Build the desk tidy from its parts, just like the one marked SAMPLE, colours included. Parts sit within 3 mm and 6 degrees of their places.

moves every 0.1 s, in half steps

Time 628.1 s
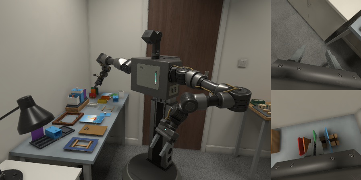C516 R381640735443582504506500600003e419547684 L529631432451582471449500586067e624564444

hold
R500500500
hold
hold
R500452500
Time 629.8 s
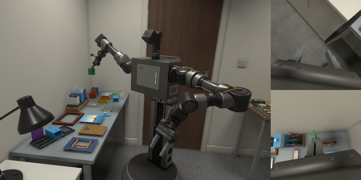C516 R379581716442582499498500600003e421501662 L529631432451582471449500586067e624564444

R485498388500486500500e494456425
R485502388500484500500e491466425
R488500387498484499500
R489500390498486499500
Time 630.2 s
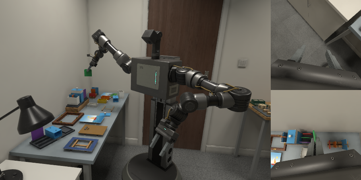C516 R376581692443582493487500599003e419494645 L529631432451582471449500586067e624564444

R487500389498486499500e506470429
R487500386500484500500e513468429
R490498388500484500500e506478424
R490498388500486500500
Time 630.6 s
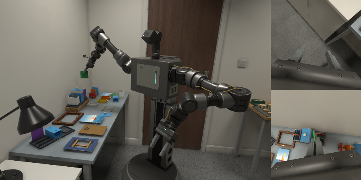C516 R373581667444582486476499597003e420488628 L529631432451582471449500586067e624564444

R487500389498486499500
R485500388498486499500
R487500389500486500500
R490500388500486500500
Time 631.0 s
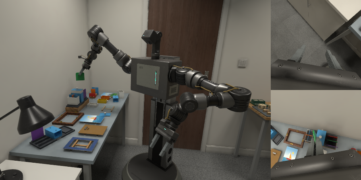C516 R370581643446582481466500594003e420488609 L529631432451582471449500586067e624564444

R490498388500484500500
R488498387500484500500e520502422
R487500389498486499500
R489500390498486499500
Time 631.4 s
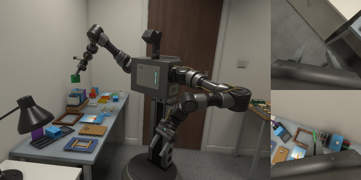C516 R368581618449582475456500590003e424489591 L529631432451582471449500586067e624564444

R487498389499486502500
R488498387499486502500
R490500388500486500500
R488500387500484500500
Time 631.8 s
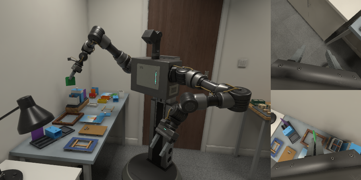C516 R365581594452582470447500585003e430493574 L529631432451582471449500586067e624564444

R488500387500484500500e534518441
R489498390500486500500e533516450
R489498390499486502500
R489500390499486502500
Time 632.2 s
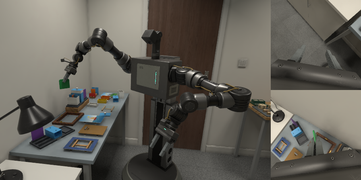C516 R363581570455582465437500578003e437497561 L529631432451582471449500586067e624564444

R490500388500486500500
R490498388500486500500
R489500390497486501500
R489500390497486501500
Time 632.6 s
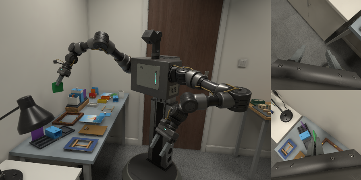C516 R360581545460582460430500571003e442503553 L529631432451582471449500586067e624564444

R489500390499486502500e504520483
R487498389499484502500e500526483
R488498387500484500500
R489500390500486500500
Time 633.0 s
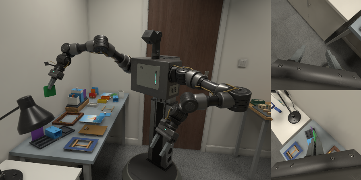C516 R358581520465582456422500562003e441509549 L529631432451582471449500586067e624564444

R488502392499486502500
R488512394499486502500
R487530399497486501500
R488558419497490501500
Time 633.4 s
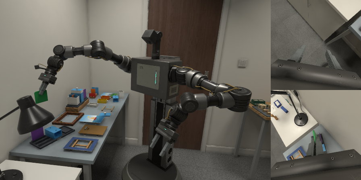C516 R356584497469582452416500554003e435518548 L529631432451582471449500586067e624564444

R492584441500492500500
R494600469
R495608489499498502500
R498610499
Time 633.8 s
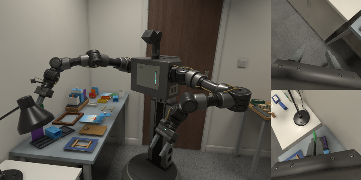C516 R355605488471582451414500551003e430534546 L529631432451582471449500586067e624564444

R499610502
R499612504
R499612504
R499596502e492580502
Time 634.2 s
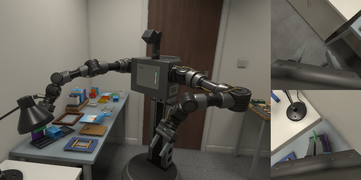C516 R355629488471582451414500550003e428550545 L529631432451582471449500586067e624564444

R499578502e492574504
R500542500
R502514501
R501500503
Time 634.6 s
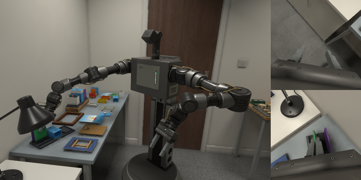C516 R355640488471582451414500551003e427560546 L529631432451582471449500586067e624564444

hold
R499500502
R499508502
R501516503
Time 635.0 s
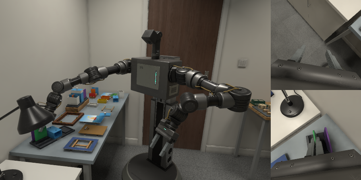C516 R355640489471582451414500551003e427560546 L529631432451582471449500586067e624564444

R502520501
R500520500
R500520500
R502520501
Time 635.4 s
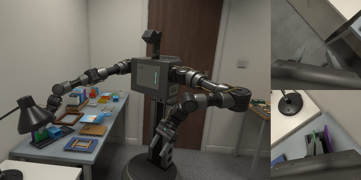C516 R354645489471582451414500551003e426563547 L529631432451582471449500586067e624564444

R502512501
hold
hold
hold
R502504501
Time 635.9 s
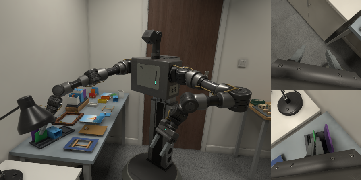C516 R354645489471582450414499550003e426564547 L529631432451582471449500586067e624564444

R502502501501502498510
R502502501500502500506
R502502501500500500500
hold
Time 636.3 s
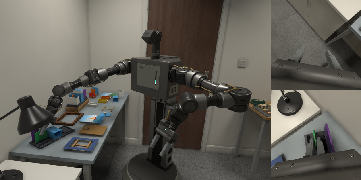C516 R355646489470582451414499551008e427564547 L529631432451582471449500586067e624564444

R501494503
R504476508
R508456513
R510448517
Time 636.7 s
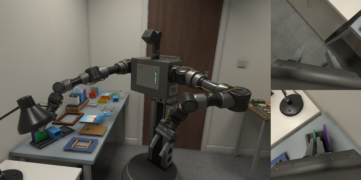C516 R356640491470582450414500551008e429559544 L529631432451582471449500586067e624564444

R513452516
R506470512
hold
hold
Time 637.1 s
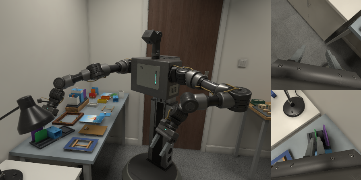C516 R357634493470582451414500551008e432553542 L529631432451582471449500586067e624564444

hold
hold
hold
hold
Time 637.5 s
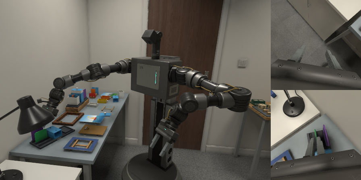C516 R357634493470582451414500551008e432553542 L529631432451582471449500586067e624564444

R497500501
hold
hold
hold
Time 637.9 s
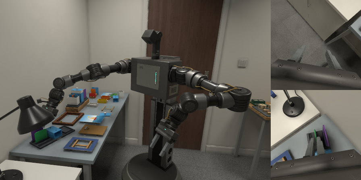C516 R357634493470582451414500551008e432553542 L529631432451582471449500586067e624564444

R502454501500500500512
R501408503
R501388516500502500500
R506398533500506500500e521418498
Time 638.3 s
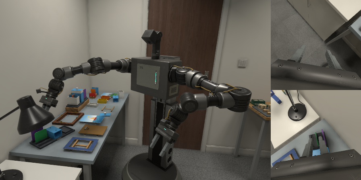C516 R357616495470582451415499552020e434543541 L529631432451582471449500586067e624564444

R510422563498510499500e528428495
R512448588498512499500
R513476604499514502500
R514492610499516502500
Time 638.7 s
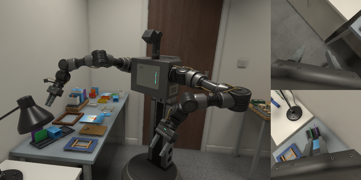C516 R360606514464581453420500560020e441531540 L529631432451582471449500586067e624564444

R515500612500516500500
R513502614500516500500
R513502614500516500500e487480515
R513502614500516500500
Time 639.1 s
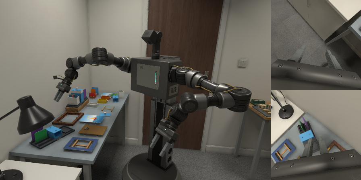C516 R363606538459580457428500569020e441527541 L529631432451582471449500586067e624564444

R515502615499516502500
R513500614499516502500e462462541
R513502614500516500500e454456553
R516502613500514500500
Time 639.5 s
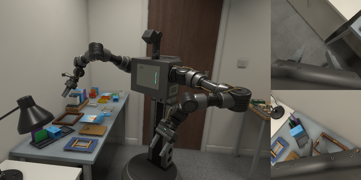C516 R366606563453579461436500577020e433520549 L529631432451582471449500586067e624564444

R515502615500516500500
R515500612499516502500e445458579
R515500612499516502500e443450597
R516498613499516502500e444464598
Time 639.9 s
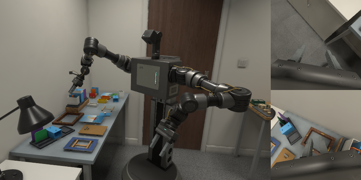C516 R370606587447578466446500584020e421512565 L529631432451582471449500586067e624564444

R515500615500516500500e450462611
R515500612500516500500e456464620
R516500611499516502500e461478616
R516500613499516502500
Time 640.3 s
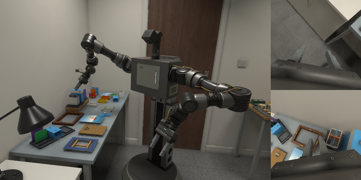C516 R373606612443577472456500590020e411505590 L529631432451582471449500586067e624564444

R515500615500516500500e479482624
R515500615500516500500e493474634
R517500612499516502500e498486623
R517498612501516503500e500500605
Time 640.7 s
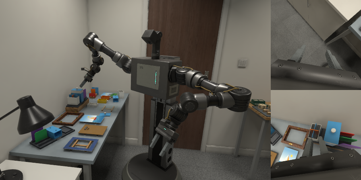C516 R376606636439576479467500595020e409502618 L529631432451582471449500586067e624564444

R516498611501516503500
R515498612501516503500
R516500613499516502500e521496600
R516500613499516502500e527496594
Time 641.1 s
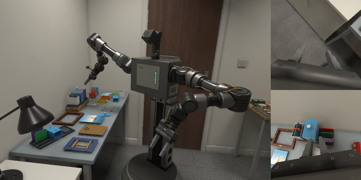C516 R380606661436575486479500598020e411502639 L529631432451582471449500586067e624564444

R517500612501516503500e518508576
R516500611502516501500e513518565
R515500612502516501500
R515500612501516503500
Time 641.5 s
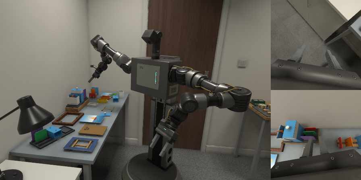C516 R383606685434575493490500599020e414505655 L529631432451582471449500586067e624564444

R516500613501516503500
R516504613501516503500
R515524605501516503500
R513548594501516503500
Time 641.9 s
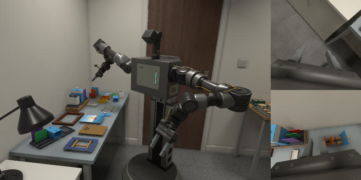C516 R387609708433574501501500600020e417514668 L529631432451582471449500586067e624564444

R509576567
R505594542502506501500
R499592519e495574528
R494576505e493564517
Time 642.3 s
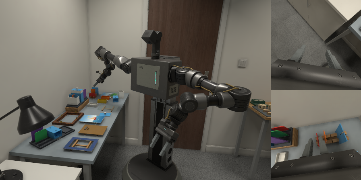C516 R387628717432573503505500600020e417530678 L529631432451582471449500586067e624564444

R496544499e494538505
R497514498
hold
hold
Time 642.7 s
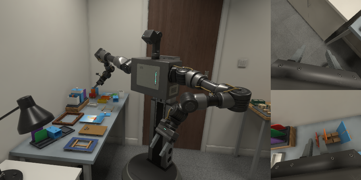C516 R387632716432573504505500600020e417535679 L529631432451582471449500586067e624564444

hold
hold
R492526502499502502500
R484552501497502501500e499538509
R482562502e499544509
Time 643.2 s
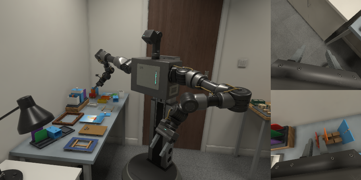C516 R385637716432573504506501600020e417539680 L529631432451582471449500586067e624564444

R482558502
R481554499
R484550499
R490538500
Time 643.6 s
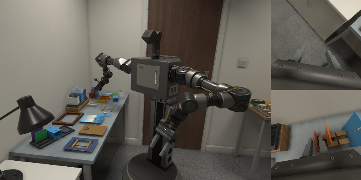C516 R381649717432573503506501600020e418547683 L529631432451582471449500586067e624564444

R493524503
hold
R498502499
hold
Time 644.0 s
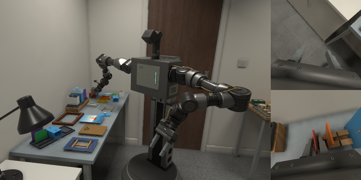C516 R380653717432573504506501600020e419549683 L529631432451582471449500586067e624564444

R500498500500502500480
hold
R500500500500500500500
hold
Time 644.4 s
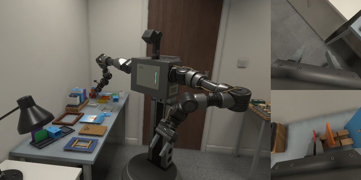C516 R380653717432573504507501600004e419549683 L529631432451582471449500586067e624564444

R500486500
R500462500
R500456500
R501476498
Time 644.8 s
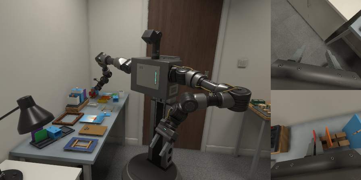C516 R380647717432573504507501600003e417545681 L529631432451582471449500586067e624564444

hold
hold
hold
hold
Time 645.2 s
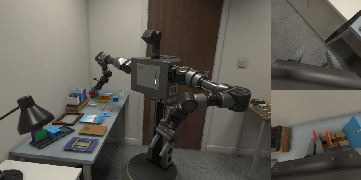C516 R380646717432573504507501600003e417544681 L529631432451582471449500586067e624564444

R500450500e486472478
R502402501
R501382498
R499384497e491432464
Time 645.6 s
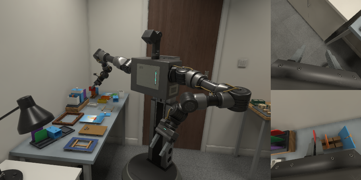C516 R380630717432573504507501600003e414535675 L529631432451582471449500586067e624564444

R500384500e500426468
R500386500e509422472
R499386494500498500500e516416470
R498390482500496500500e523412467
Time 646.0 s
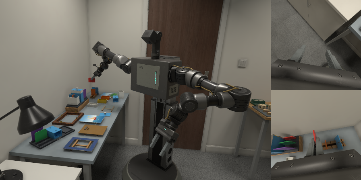C516 R380605716432573504506501600003e415517668 L529631432451582471449500586067e624564444

R498404454500494500500e521414456
R494420428500490500500e517420441
R491450404500486500500e516428438
R489476390500484500500e510444436
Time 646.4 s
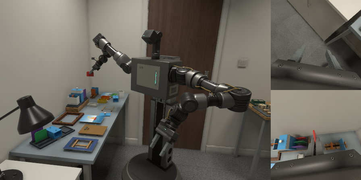C516 R379588702432573499500500600003e419500656 L529631432451582471449500586067e624564444

R488492384500484500500e498462433
R489500386498484499500
R491500384498484499500
R491500384498482499500
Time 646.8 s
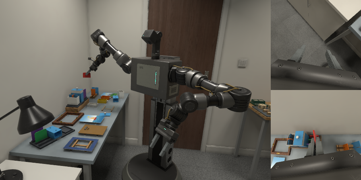C516 R377587677432573492488500599003e418493641 L529631432451582471449500586067e624564444

R490500381500482500500e506474436
R490500381500484500500e518468439
R492500385500484500500e512476433
R492500385500484500500
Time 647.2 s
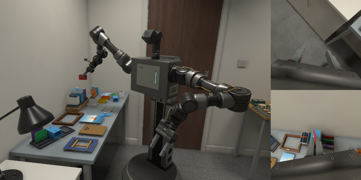C516 R375587651434573483476500597003e420488626 L529631432451582471449500586067e624564444

R491500384498484499500
R489500383498484499500
R489498386500484500500
R492498385500484500500
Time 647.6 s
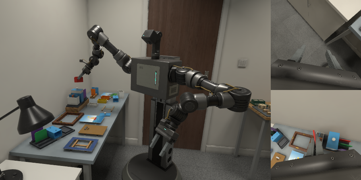C516 R372587626436573476465500594003e420488606 L529631432451582471449500586067e624564444

R492498385500484500500
R492500385500484500500e525508408
R492500382500482500500e531512410
R492498385499484502500e534518409
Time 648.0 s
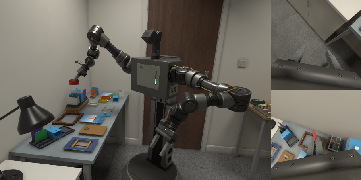C516 R371587601440573468453500588003e426490584 L529631432451582471449500586067e624564444

R491498387500484500500e537522411
R491498387500484500500e541522416
R491500384500484500500e545526421
R492500385499484502500
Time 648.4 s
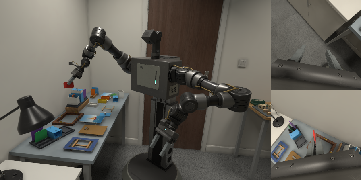C516 R369587575444573461443500582003e435496566 L529631432451582471449500586067e624564444

R492498385499484502500
R492498385500484500500
R492500385500484500500
R491498387499484502500
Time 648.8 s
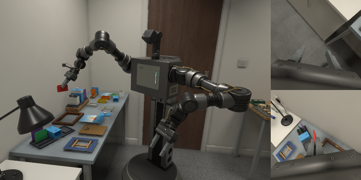C516 R367587550449574455434500575003e444502552 L529631432451582471449500586067e624564444

R491498384499484502500e528522466
R491500387500484500500
R494500386500484500500
R492498385499484502500
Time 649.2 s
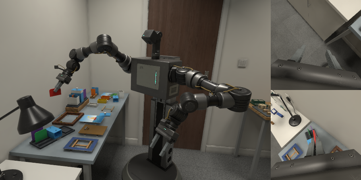C516 R365587525455574449425500566003e449508545 L529631432451582471449500586067e624564444

R491498387499484502500
R491500387499484502500
R492510389500486500500
R490524396500486500500
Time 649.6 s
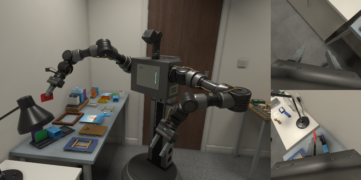C516 R363588500461574445418500557003e448515542 L529631432451582471449500586067e624564444

R492552414499488502500
R493580432499490502500
R495598462499494502500
R496610485
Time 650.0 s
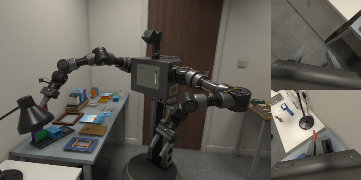C516 R362603484465574442414499551003e442529539 L529631432451582471449500586067e624564444

R496616499
R498614503
R498614503
R499614502500500500500
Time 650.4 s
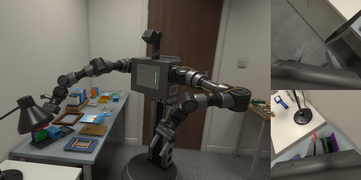C516 R362628484465573442414499551003e439546538 L529631432451582471449500586067e624564444

R499598502e479566510
R499580504e486558510
R501546503e498540503
hold
